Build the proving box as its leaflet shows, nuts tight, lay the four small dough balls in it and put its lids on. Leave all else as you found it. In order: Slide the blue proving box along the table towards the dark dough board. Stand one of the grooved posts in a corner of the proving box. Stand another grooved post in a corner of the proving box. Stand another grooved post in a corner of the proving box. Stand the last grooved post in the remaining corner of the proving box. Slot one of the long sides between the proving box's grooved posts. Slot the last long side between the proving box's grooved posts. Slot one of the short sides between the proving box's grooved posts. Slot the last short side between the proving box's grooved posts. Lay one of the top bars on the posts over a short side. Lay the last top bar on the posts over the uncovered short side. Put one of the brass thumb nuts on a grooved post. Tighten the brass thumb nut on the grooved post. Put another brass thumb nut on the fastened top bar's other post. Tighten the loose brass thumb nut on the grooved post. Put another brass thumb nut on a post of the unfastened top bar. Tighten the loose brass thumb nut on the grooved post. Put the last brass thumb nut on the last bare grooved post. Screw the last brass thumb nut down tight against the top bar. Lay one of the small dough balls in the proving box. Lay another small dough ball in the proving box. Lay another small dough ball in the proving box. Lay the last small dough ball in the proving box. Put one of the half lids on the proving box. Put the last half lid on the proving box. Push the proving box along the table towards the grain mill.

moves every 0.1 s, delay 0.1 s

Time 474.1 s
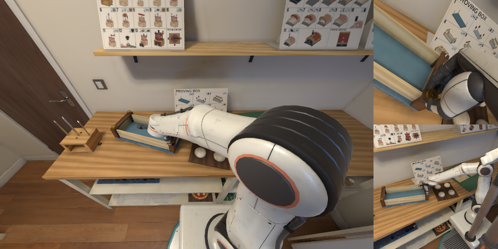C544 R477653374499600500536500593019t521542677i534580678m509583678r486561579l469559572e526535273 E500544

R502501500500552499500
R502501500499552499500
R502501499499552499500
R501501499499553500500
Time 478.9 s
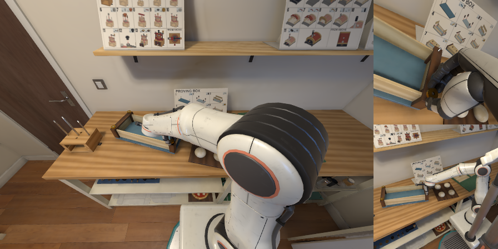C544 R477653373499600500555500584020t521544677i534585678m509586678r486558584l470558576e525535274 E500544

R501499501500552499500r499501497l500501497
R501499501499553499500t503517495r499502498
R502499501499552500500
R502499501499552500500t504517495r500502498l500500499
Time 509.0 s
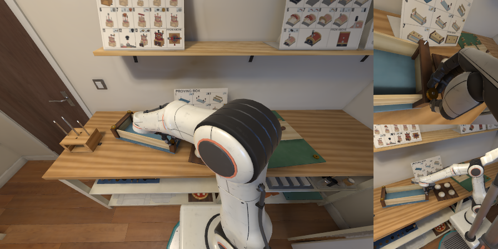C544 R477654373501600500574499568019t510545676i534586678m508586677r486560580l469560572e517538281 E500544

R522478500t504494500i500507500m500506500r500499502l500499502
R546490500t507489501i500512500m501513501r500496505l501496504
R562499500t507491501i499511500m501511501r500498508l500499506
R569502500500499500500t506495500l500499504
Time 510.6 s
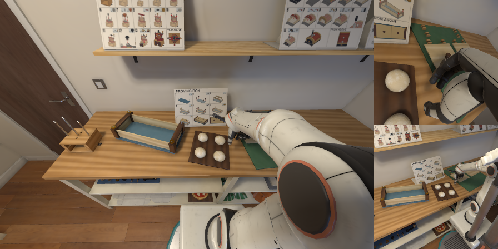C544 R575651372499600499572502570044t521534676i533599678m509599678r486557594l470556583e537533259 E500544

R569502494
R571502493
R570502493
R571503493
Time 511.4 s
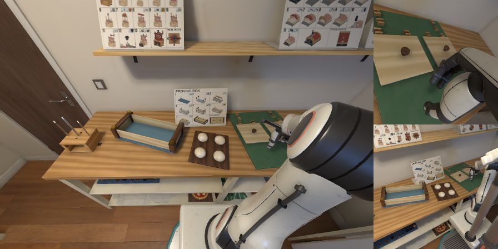C544 R634654366499600500572501570044t521534676i533599678m509599678r486557594l470555584e553536276 E500544

R571504492501500498500
R570503492501499499500
R569503492
R570503492
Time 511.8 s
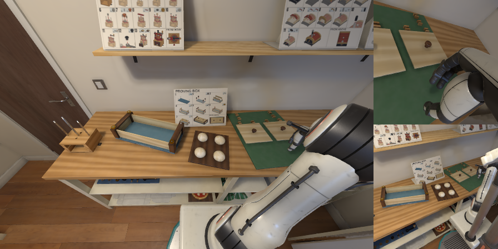C544 R664656362498600500571501570044t521534676i533599678m509599678r486557594l470555584e570543283 E500544

R570503492
R570503492
R564506493
R558510494
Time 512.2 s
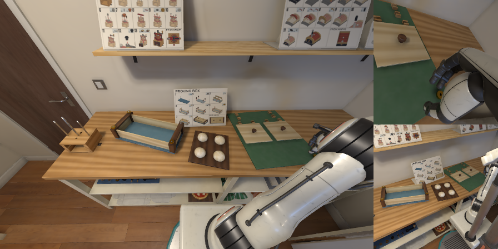C544 R694658358498600500571502571044t521534676i533599678m509599678r486557594l470555584e589556287 E500544

R539516496
R518520499
R504516501
hold
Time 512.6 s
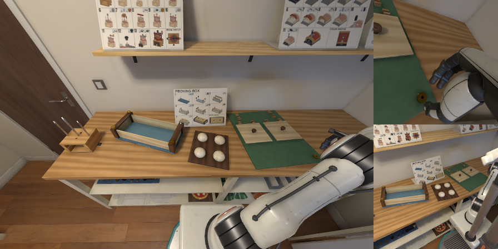C544 R711664355498600500571501571044t521534676i533599678m509599678r486557594l470555584e601569289 E500544

R499500500500500498500
hold
R498500500
R497505501
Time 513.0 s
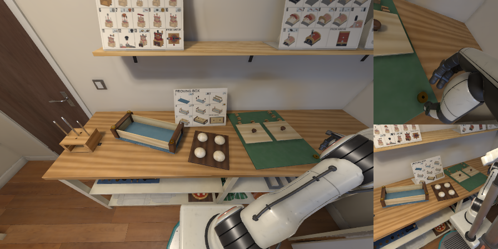C544 R712666356500600500571500571044t521534676i533599678m509599678r486557594l470555584e602569289 E500544

R494512502500499499500
R494519502
R497522501
R499520499
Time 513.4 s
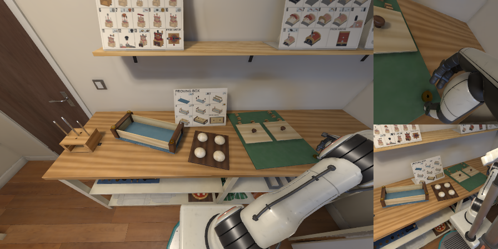C544 R710671356501600500570500571044t521534676i533599678m509599678r486557594l470555584e602570290 E500544

R499515499
R499507499
hold
Rt500503500i500496500m500496500
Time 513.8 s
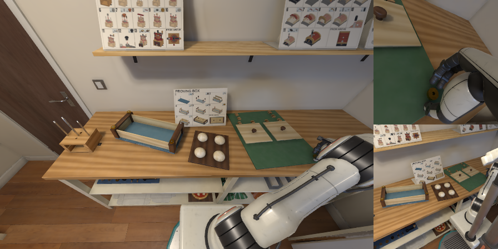C544 R710677356501600500570500571044t522534676i533599678m509599678r486557594l470555584e603572290 E500544

Rt500504500i500495500
Ri500495500m500495500
Rt500505500i500495500m500495500
Ri500495500m500495500
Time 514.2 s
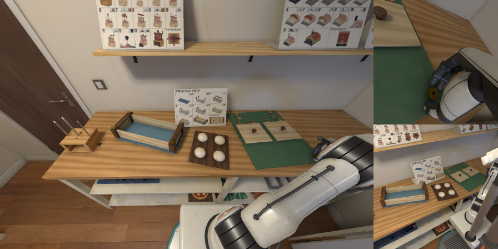C544 R710677356500600500570500571039t522535677i533595678m509595678r486557594l470555584e603572290 E500544

Rt500505500i500495500m500495500
Rt500506500i500495500m500495500
Rt500507500i500495500m500495500
Rt500508499i500495500m500495500
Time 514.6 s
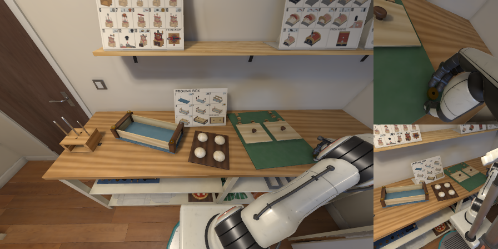C544 R710677356500600500570500571031t522536677i534589678m509589678r486557594l470555584e604572290 E500544

Rt500509499i500495500m500495500
Rt500509499i500494500m500495500
Rt500504499i500499499m500499499
Rt500511497i499497498m500497498r500500498l501501498
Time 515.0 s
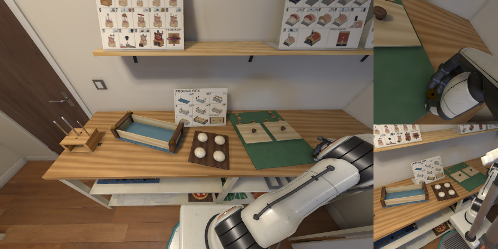C544 R710677356500600500570500571023t522540677i534583679m509583678r486557594l470555584e604572290 E500544

Rt501517495i499494497m500494497r500500496l501501496
R499501500t501521495i498492498m500493497r500500496
R499495500m500492497r500500496l501501496
R499488500i498491497r499500496l501501497
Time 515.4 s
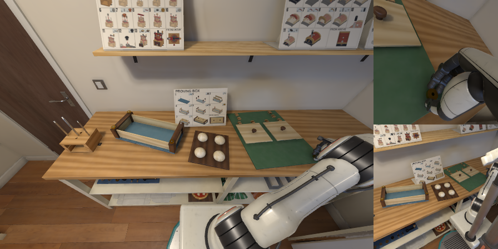C544 R710677356500600500570500571021t522541677i534583678m509583678r486557590l470556581e604572290 E500544

R499484500t501518495m499491496r499500496l501501497
R499485499r500501496l500501497
R499492499
Rt502518495r500501496l500501497
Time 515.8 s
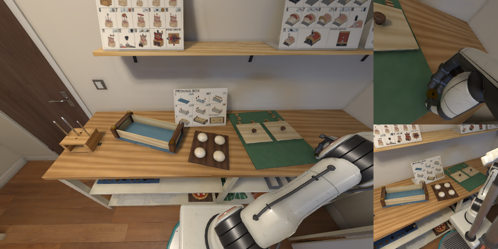C544 R710672356501600500570499571020t521542677i533583678m509584678r486557586l470558577e602570290 E500544

hold
Rr499501497l500501497
hold
Rr500502498
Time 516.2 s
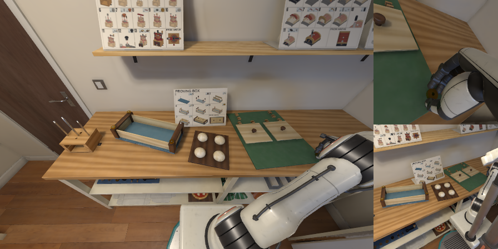C544 R710672356501600500570500571020t521542677i533583678m508584678r486558581l469559573e602570289 E500544

R498498499
R497498499
Rr499502499
hold
hold
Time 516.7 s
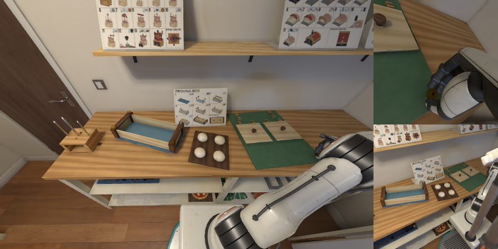C544 R710672356501600500570499571020t521542677i533583678m508584678r486561580l469559572e602569289 E500544

R494489501
R486479503500499500500
R467479508500496500500
R448488512500494500500
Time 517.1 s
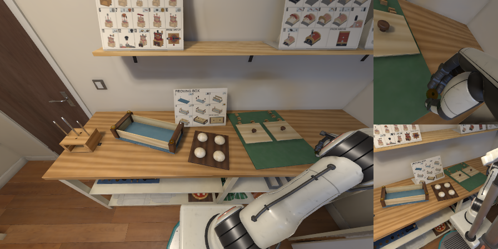C544 R706666357501600500569499572020t521542677i533583678m508584678r485561579l469559572e599566289 E500544

R436492516499493500500
R434492517499493501500
R433492517500493502500
R433492516500492502500
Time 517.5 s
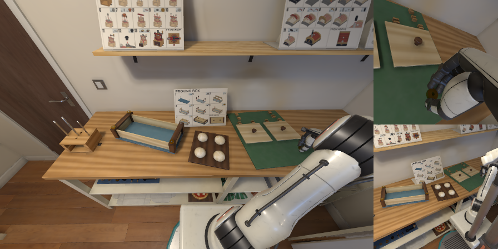C544 R679663365502600500562499578020t521542677i533583678m508584678r485561579l469559572e585553288 E500544

R432492517500492501500
R433492517499493501500
R431492517499492502500
R432491517500492502500
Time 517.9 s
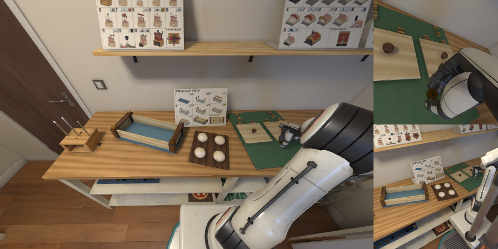C544 R651660373502600500553499585020t521542677i533583678m508584678r485561579l469559572e570544286 E500544

R431492517500492502500
R433491517500493501500
R433491517500493502500
R432491517500492502500
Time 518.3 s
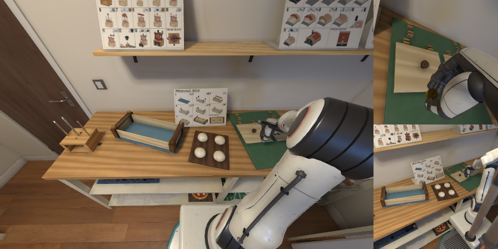C544 R622656381502600501544499590020t521542677i533583678m508584678r485561579l469559572e556538282 E500544

R432492517499492501500
R433492517499492501500
R433491518500492502500
R432491518500493502500
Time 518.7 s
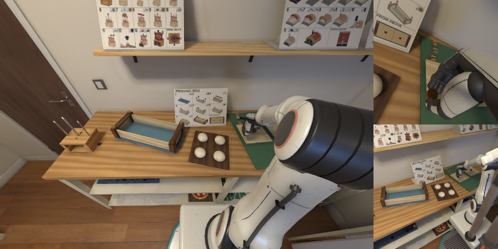C544 R594653389502600500533500594020t521542677i533583678m508584678r485561579l469559572e547536277 E500544

R432491518500493502500
R432491517500493502500
R433491517500493501500
R432491518500492501500
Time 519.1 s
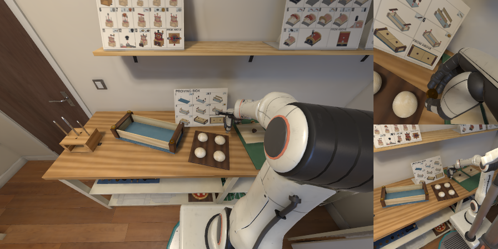C544 R569650396501600500525500597020t521542677i533583678m508584678r485561579l469559572e542535276 E500544

R433492517500492502500
R433492517501493502500
R432491518501493501500
R432491518500492501500
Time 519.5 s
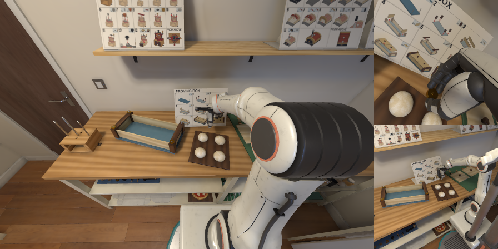C544 R541647404501600500514500599020t521542677i533583678m508584678r485561579l469559572e538535278 E500544

R433492517500492502500
R435492517501493502500
R439493515501493501500
R445497514500494501500
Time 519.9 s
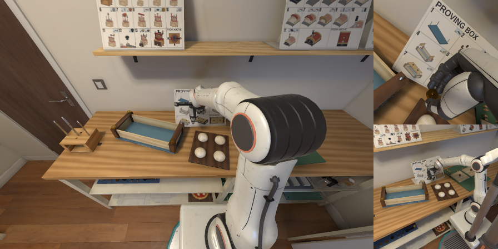C544 R509643413501600500502500600020t521542677i533583678m508584678r485561579l469559572e532537285 E500544

R465505509500496502500
R482512504
R495509501
hold
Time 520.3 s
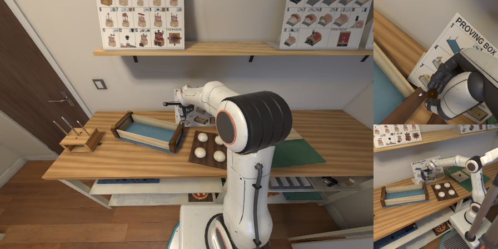C544 R495646416501600499497501600020t521542677i533583678m508584678r485561579l469559572e528540292 E500544

hold
hold
hold
hold
R502499499
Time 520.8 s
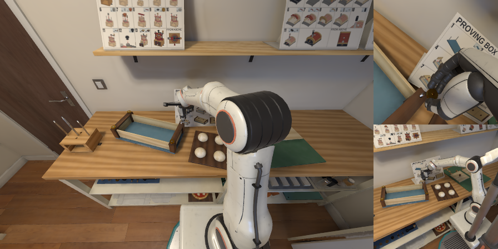C544 R495646417500600500497500600020t521542677i533583678m508584678r485561579l469559572e528540293 E500544

R503499499
hold
hold
hold
R495501498500499500500
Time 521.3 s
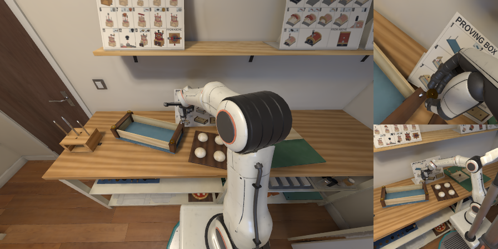C544 R495646417500600500497500600020t521542677i533583678m508584678r485561579l469559572e528540293 E500544

R490503498
R490505499
R494505499
R498505499
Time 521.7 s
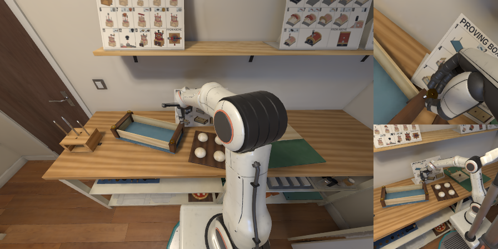C544 R492648417500600500496500600020t521542677i533583678m508584678r485561579l469559572e527541294 E500544

R500504499
R501503499
hold
hold
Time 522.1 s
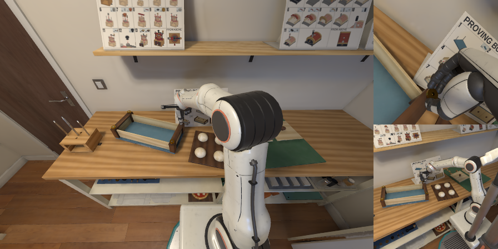C544 R491650417500600500496500600020t521542677i533583678m508584678r485561579l469559572e526541295 E500544

hold
R501501499
R501504499
R501505499
R501504499500502500500
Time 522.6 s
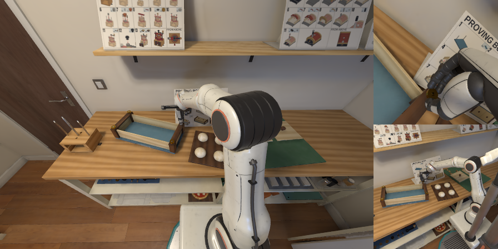C544 R491652417500600500496500600020t521542677i533583678m508584678r485561579l469559572e526542295 E500544

R502502499500510500500
R502501499500519500500
R502501499500527500500
R502500499500534499500
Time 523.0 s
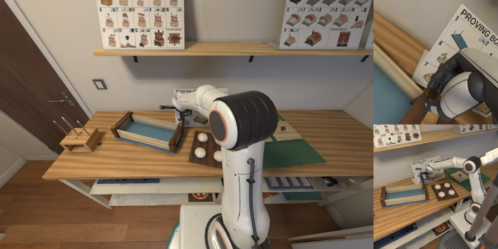C544 R491653417500600499506501600020t522542677i533583678m508583677r485561579l469559572e524542296 E500544

R502500499501540499500
R502500499501543499500
R502500499500544499500
R502500499499545499500
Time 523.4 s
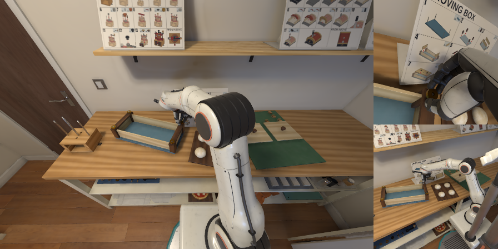C544 R492653417499600501562500578020t522541677i533583678m508583677r485561579l469559572e517546301 E500544

R502500499499545499500
R502500499499543499500
R502500499499541499500
R502500498499540499500
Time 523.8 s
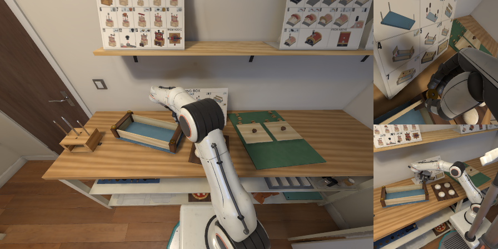C544 R492653416499600501597501524020t521541677i533582678m508583677r485561579l469559572e508559314 E500544

R501500498499536500500
R501500498499533500500t503516496i499494498m500493497
R501500499499524500500t501507499i500497499m500497499
R501500499499513500500t500499500i500501500m500501500
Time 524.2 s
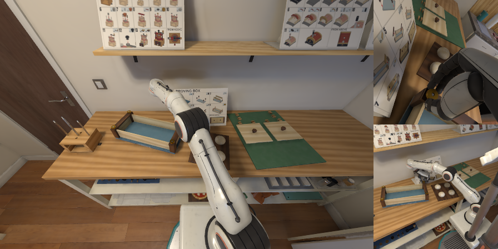C544 R492653416500600501595500470020t521541677i533582678m508583677r485561579l469559572e504577327 E500544

R501499499499505501500
R501497499t501498500i500502500m500501500
R500494499500490500500t500498500i500502500m500502500
R499492499500476500500t500496500i500504500m500503500
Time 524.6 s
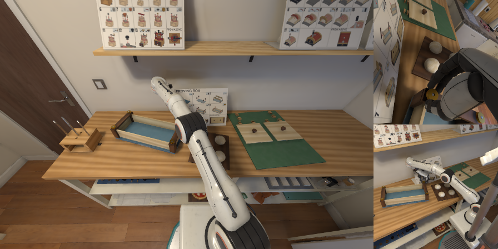C544 R492652416500600499591500459024t521539677i534584678m509585678r485561579l469559572e503583331 E500544

R498492498500467500500t500497500
R499495498501464500500t500501500i500505500m500505500r500498503l501498503
R500498498501463500500t501504500i500504500r501496505l500498505
R500498498501460501500r501497509l501496506
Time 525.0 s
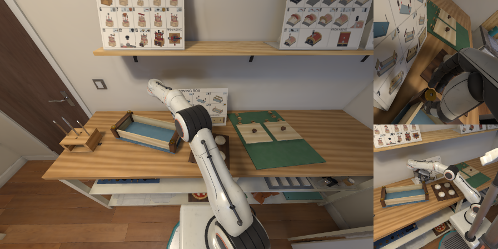C544 R492651416500600499600500501031t521536677i534588678m509589678r486560580l469559573e505567321 E500544

R500498498501458501500i500502500r501499506l500498507
R501498498501457501500r500500504l501499505
R501498498501456500500t500501499r499500503l500501504
R501498497501456501500r499500503l501500503
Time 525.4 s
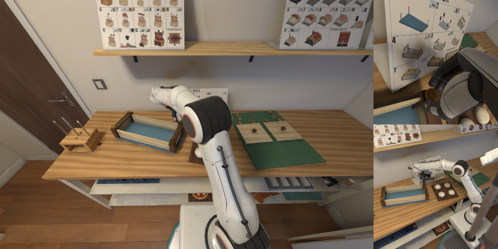C544 R491651416500600499581500559031t521540677i534592678m509592678r487558589l469555581e513551307 E500544

R501498497501459501500r499500503
R502498497501461501500r500500503
R501500498501465502500
R502503498501470502500
